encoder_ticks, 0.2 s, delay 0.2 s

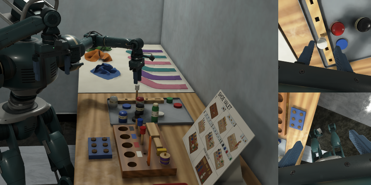R joints 123 30 -83 92 -59 111 -105, 397 -117 399, 0 0 -100, -10 -100 0, 110. L joints 94 125 -88 114 -91 91 10, 196 577 146, 8 3 -100, 36 -93 0, 46. Torso joints 360. Base. Camera 1449 -822 859, -61 69 -39, 73 68 5
3447,2393,1103,3090,1376,3313,848,110,3122,3466,1041,3345,1012,3084,2164,46,360,0,0,2048

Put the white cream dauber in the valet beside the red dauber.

3448,2392,1104,3089,1376,3313,849,110,3118,3474,1028,3341,1005,3068,2152,46,360,0,0,2048
